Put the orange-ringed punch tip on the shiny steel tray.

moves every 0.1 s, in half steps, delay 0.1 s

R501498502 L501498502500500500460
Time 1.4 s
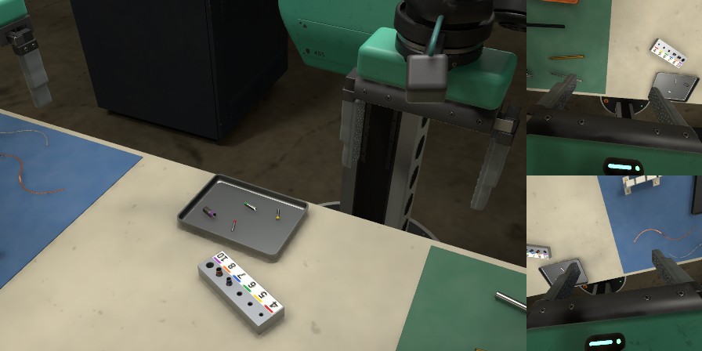C539 R416583394500600501415500552110e404540486 L531578339501600500415500552110e622535358

L492506506500494500460
L476516514500484500460
L460528522500474500460
L445538529500466500476
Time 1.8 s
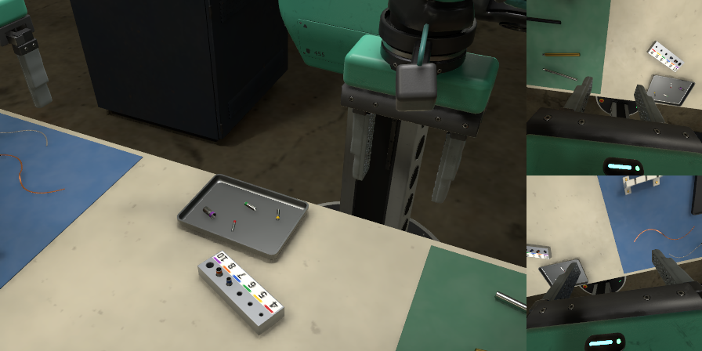C539 R416583394500600501415499552110e404540486 L526581342501600500409500542043e618535357

L436546534500460500500
L430550534498456501500e434500492
L428556535498454501500e428500495
L429556537501454502500e427506496
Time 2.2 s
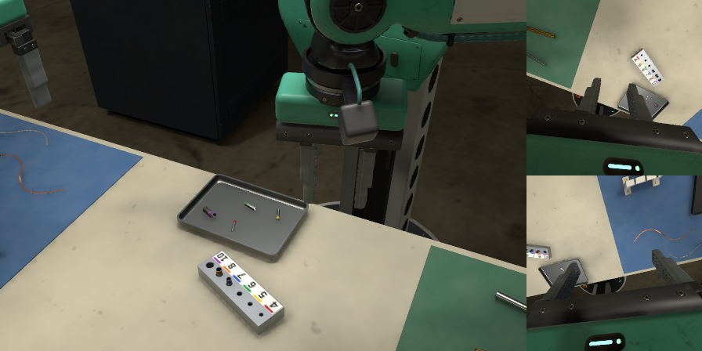C539 R416583394500600501415500552110e404540486 L511593349501600500401501511040e604535355

L431558536501454502500e428510498
L430558534499454503500
L432562534498452501500
L435564532500452500500
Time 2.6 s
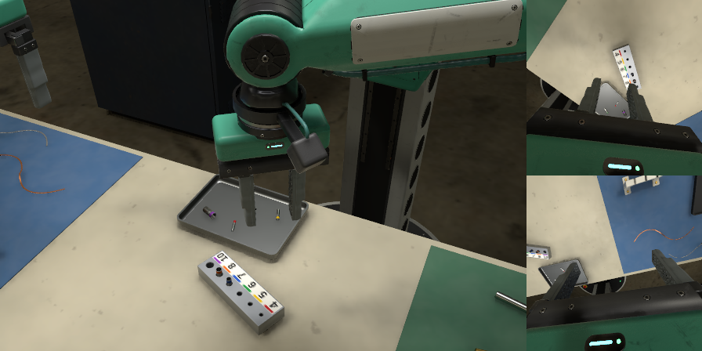C539 R416583394500600501415500552110e404540486 L495607357501600500403501475040e588538355

L442566531501456502500
L447564528499458503500
L460558522499464503500
L473550513499470503500e461518506
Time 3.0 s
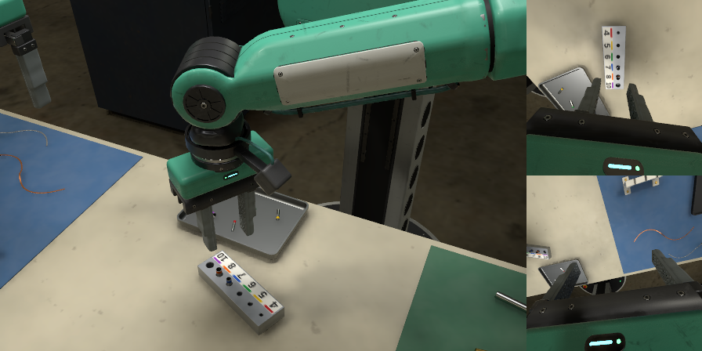C539 R416583394500600501415500552110e404540486 L483621363501600500416501446040e574543356

L486540507498478501500
L494530505500484500500
L499518503501490502500
R504498500
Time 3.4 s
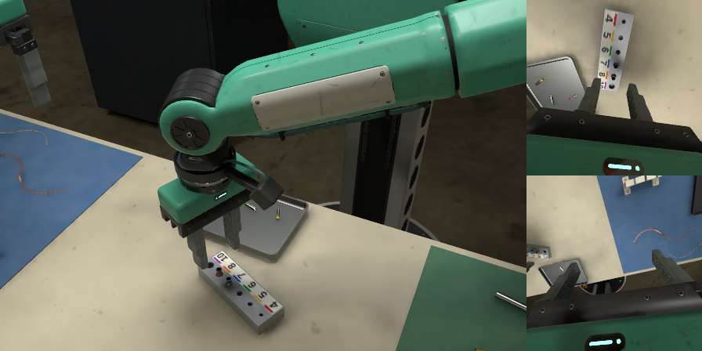C539 R416583394500600501415500552110e404540486 L481628364500600500424500435040e570545357

hold
L503498501
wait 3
L505496502
hold
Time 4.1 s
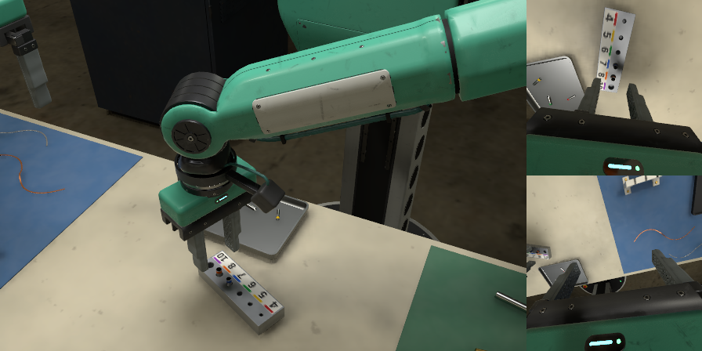C539 R416583394500600501415500552110e404540486 L481628364500600500424500435040e571545357

hold
L503500501
L501514502
L502528504
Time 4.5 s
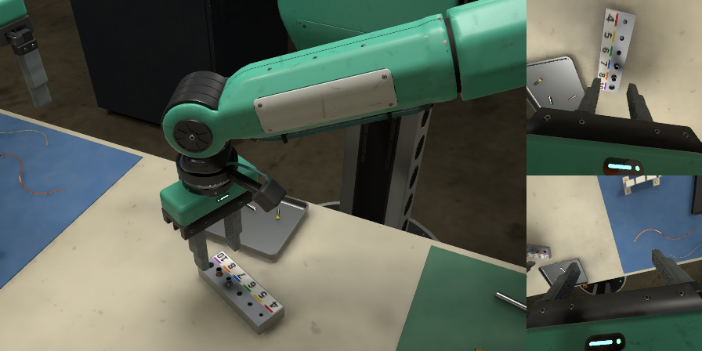C539 R416583394500600501415500552110e404540486 L481629364500600500424500435040e571546357

L502534504
L501532502
L501522502
L503514501
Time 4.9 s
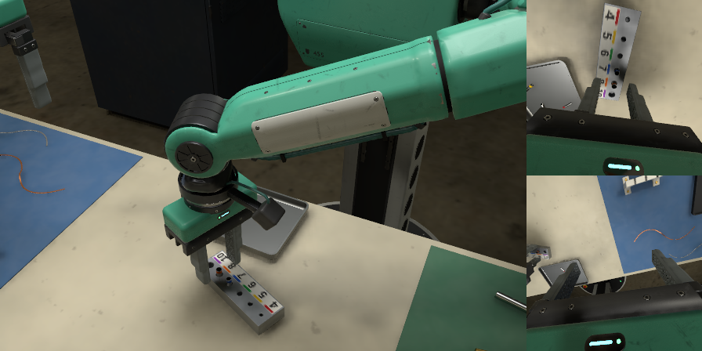C539 R416583394500600501415500552110e404540486 L481636364500600500424500435040e569550356

hold
hold
hold
L503498501500500500460
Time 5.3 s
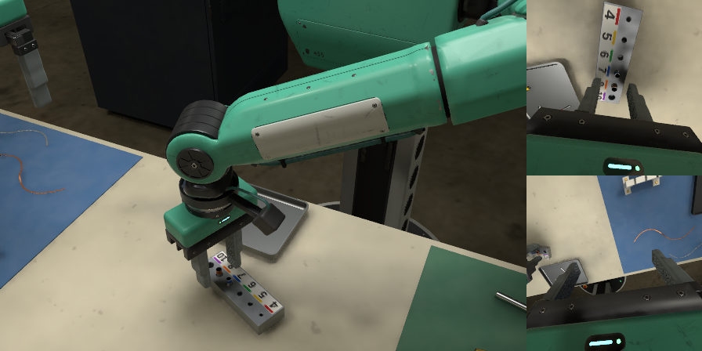C539 R416583394500600501415500552110e404540486 L481637364500600500424500435040e569550356

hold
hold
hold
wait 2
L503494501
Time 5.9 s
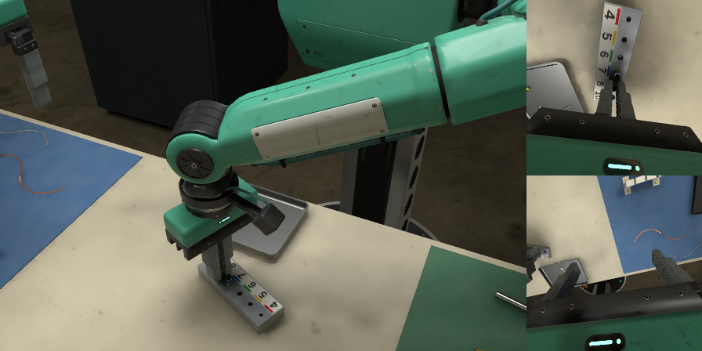C539 R416583394500600501415500552110e404540486 L481637364500600500424500435007e569550356

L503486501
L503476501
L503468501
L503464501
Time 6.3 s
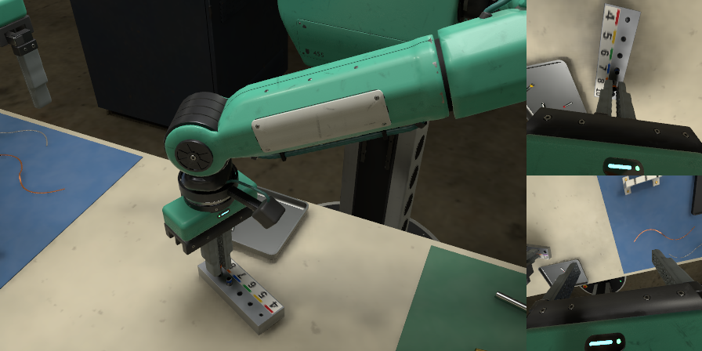C539 R416583394500600501415500552110e404540486 L481633364500600500424500435007e570548356

L503464501
L503474501
hold
hold
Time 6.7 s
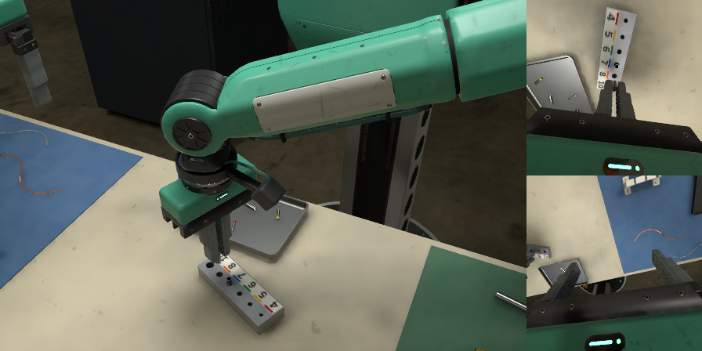C539 R416583394500600501415500552110e404540486 L481628364500600500424500435007e571546357

hold
L512490514
L521482530
L532480547e517474503
L540484558
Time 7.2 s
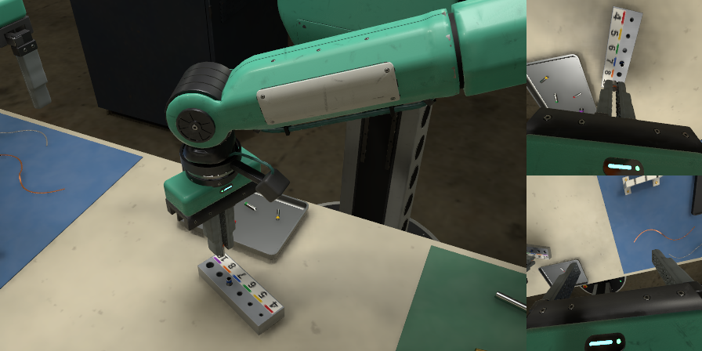C539 R416583394500600501415500552110e404540486 L483626368500600500424500435007e574542357

L547492568
L549502572
L540524558
L528546540
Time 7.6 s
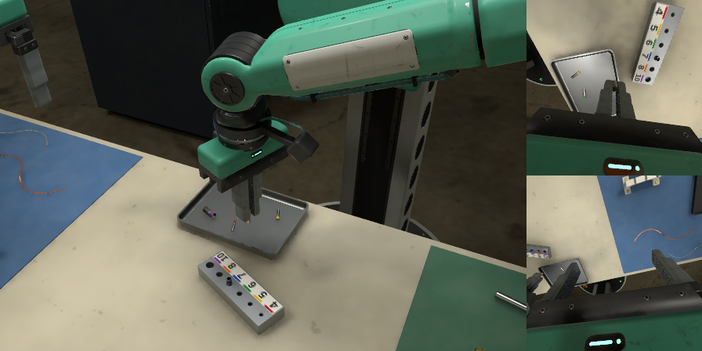C539 R416583394500600501415500552110e404540486 L493625383500600500424499435007e578539357

L515550522
L506542508
L503532501
L503522501e491508500
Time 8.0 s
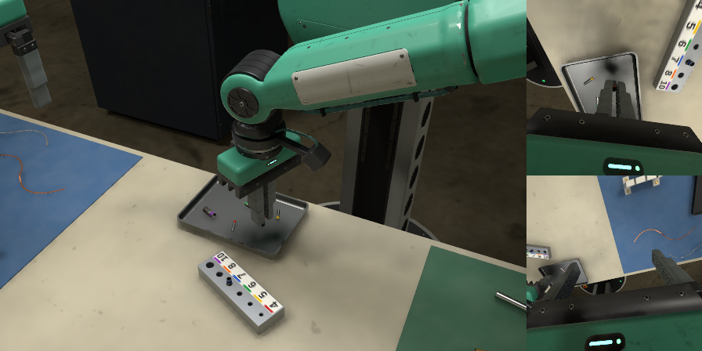C539 R416583394500600501415500552110e404540485 L496636387500600500424500435007e576544356

L503512501
L503506501
L502504499
hold
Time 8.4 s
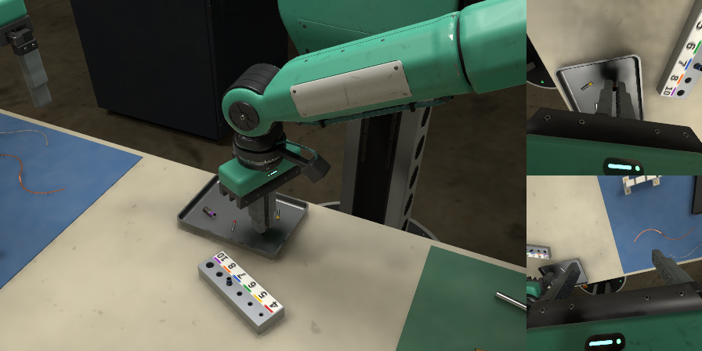C539 R416583394500600501415500552110e404540486 L496638387500600500424500435007e575544356

hold
L502502499498500501523
hold
L503500501500500500500
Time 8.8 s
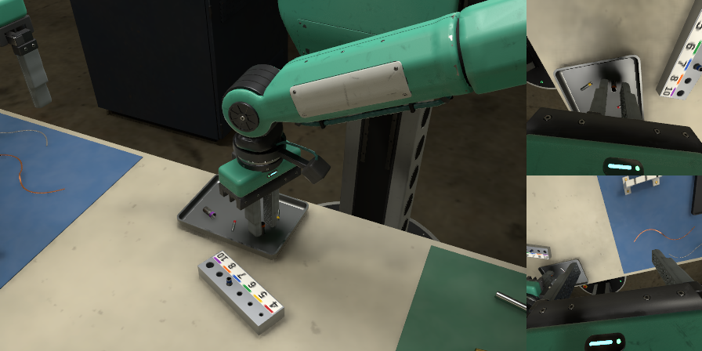C539 R416583394500600501415500552110e404540485 L495639387500600500424500435030e575544356

hold
L503494501
L503480501
L503462501
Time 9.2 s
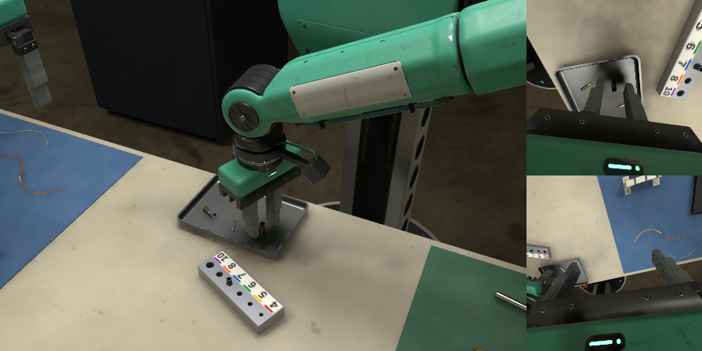C539 R416583394500600501415500552110e404540486 L496637387500600500424500435030e575543356

L503436501
L503418501
L504416503
L504428503
